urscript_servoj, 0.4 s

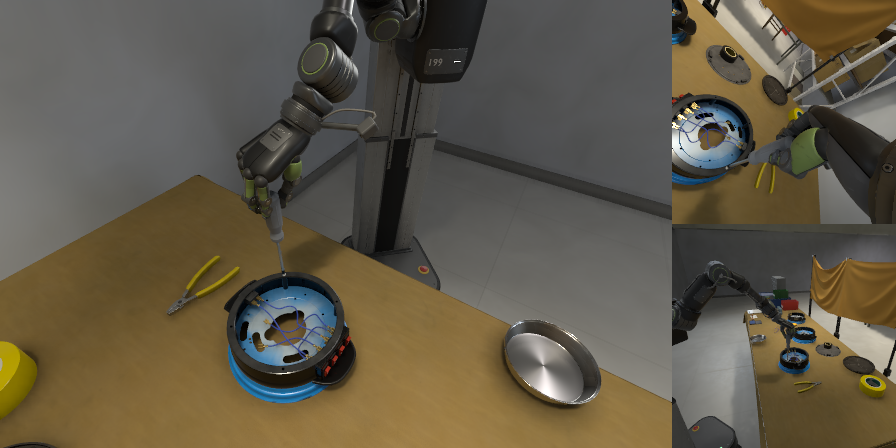R joints 147 22 -19 96 107 31 -95, 488 -450 259, -9 -11 -99, 54 -84 4, 18, tips 19 32 113, 25 65 113, 9 66 114, -12 41 61, -26 46 51. Torso joints 832. Camera 909 -435 579, -73 16 -66, 20 98 2
servoj([2.5742, 0.3886, -0.3329, 1.6823, 1.8648, 0.5452, -1.6563])
rq_move(201)
set_thumb([0.019, 0.032, 0.113])
set_index([0.025, 0.065, 0.113])
set_middle([0.009, 0.066, 0.114])
set_ring([-0.012, 0.041, 0.061])
set_little([-0.026, 0.046, 0.051])
set_torso([0.832])

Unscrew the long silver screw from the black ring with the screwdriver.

servoj([2.8075, 0.6809, -0.4142, 1.7583, 1.7021, 0.2392, -2.2977])
rq_move(247)
set_thumb([0.023, 0.070, 0.092])
set_index([0.023, 0.046, 0.107])
set_middle([0.006, 0.047, 0.106])
set_little([-0.026, 0.046, 0.050])
